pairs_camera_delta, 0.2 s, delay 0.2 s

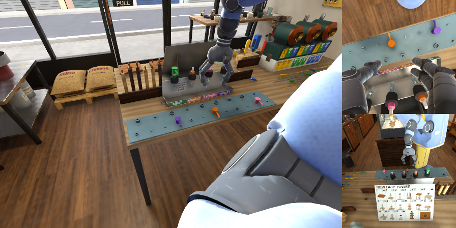R 213 -167 779, -6 75 66, -100 -4 -5, 78, tips 0 -57 177, 15 43 178, -15 43 178. Base. Camera 1374, 0 -75 -66

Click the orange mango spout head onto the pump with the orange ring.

position x=+28 y=+71 z=+13 rotation rx=+0.0 ry=+7.4 rz=+6.1 grip=-30 thumb thumb_x=+0 thumb_y=+18 thumb_z=+0 index index_x=+0 index_y=-12 index_z=+0 middle middle_x=+0 middle_y=-12 middle_z=+0 | base forward=+0 left=+0 turn_left=+0.0
